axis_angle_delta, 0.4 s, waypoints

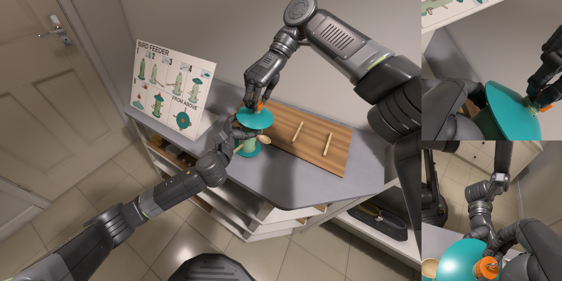R 552 -127 209, 0 0 -100, -60 80 0, 23, tips 15 27 125, 23 65 125, 7 65 125, -10 43 56, -22 42 51. L 550 -121 128, 44 -90 -5, -90 -44 0, 62, tips 15 -7 124, 24 -84 126, 7 -85 125, -10 -42 56, -22 -41 51. Base. Camera 144 2 506, 66 2 -75, 3 -100 0

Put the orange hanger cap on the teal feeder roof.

right position: 0.0 -0.1 -0.9; rotation: -0.03 -0.26 -0.96 0.1; gripper: 0.8; thumb: 0.1 1.4 -0.3; index: 0.0 -0.7 -0.2; middle: 0.0 -0.6 -0.2; ring: 0.0 0.0 0.0; little: 0.1 -0.1 0.1
left position: 0.0 0.0 0.0; rotation: -0.95 -0.25 -0.17 0.1; gripper: 4.8; thumb: 0.0 -1.4 -0.1; index: -0.1 0.7 -0.1; middle: 0.0 0.6 -0.1; ring: 0.0 0.0 0.0; little: 0.1 0.0 0.0
base: 0.0 0.0 0.0
